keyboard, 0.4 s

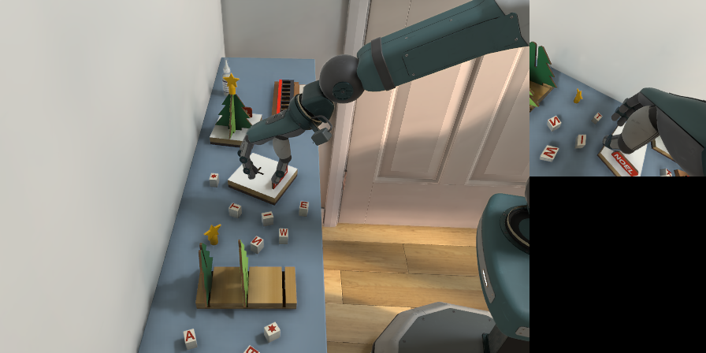R -8 562 625, -8 99 -12, -95 -4 31, 30, tips 15 24 125, 21 69 125, 4 69 125. Base. Camera 660, -1 67 74, 100 1 0

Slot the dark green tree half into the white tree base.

> a42 r24 s83 k2 q7
